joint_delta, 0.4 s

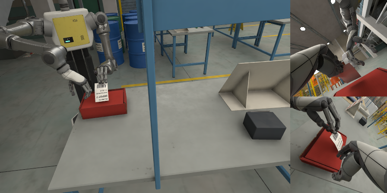R joints 85 45 -89 90 94 -48 1, 705 -90 948, -10 -18 -98, 48 85 -20, 56, tips 13 14 134, 25 87 135, 7 87 135, -11 87 131. L joints 11 1 -23 104 -19 -15 23, 682 40 972, 81 -32 -48, -45 18 -88, 0, tips 17 -42 134, 25 -53 135, 6 -55 135, -11 -50 131. Torso joints 739. Base. Camera 1591 -94 1409, -77 34 -54, 45 89 -8

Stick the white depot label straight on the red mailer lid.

R500500500499501500499501t500500500i500500500m500500500 L497460518479472515486500t495487496i499504499m500504498r500500500 B500500500
